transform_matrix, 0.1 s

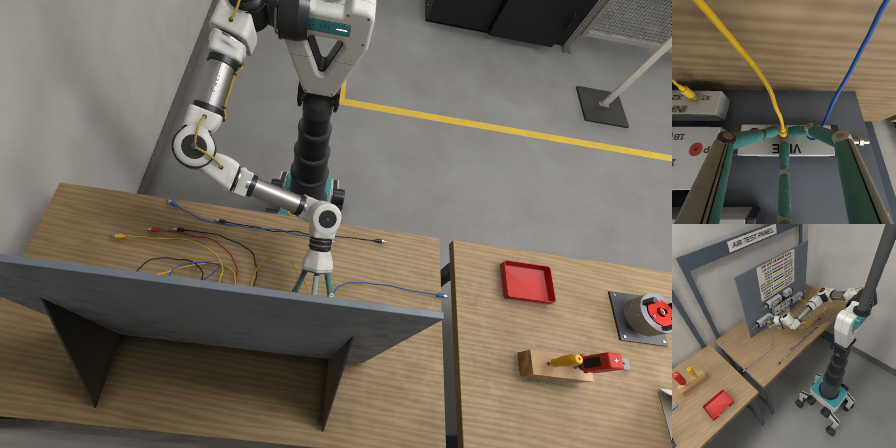R 692 68 927, 82 2 -58, 27 87 41, 15, tips 0 -14 202, 11 4 197, -13 8 199. Base. Camera 911 23 1964, -45 7 -89, -10 99 13
matrix: -0.510 0.270 0.817 0.692 0.487 0.873 0.016 0.068 -0.709 0.406 -0.577 0.927; gripper: 0.015; thumb: 0.000 -0.014 0.202; index: 0.011 0.004 0.197; middle: -0.013 0.008 0.199
base: 0.000 0.000 0.000

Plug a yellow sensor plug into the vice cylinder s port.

matrix: -0.503 0.264 0.823 0.696 0.488 0.873 0.018 0.069 -0.714 0.411 -0.568 0.927; gripper: 0.000; thumb: 0.000 -0.006 0.200; index: 0.003 -0.002 0.194
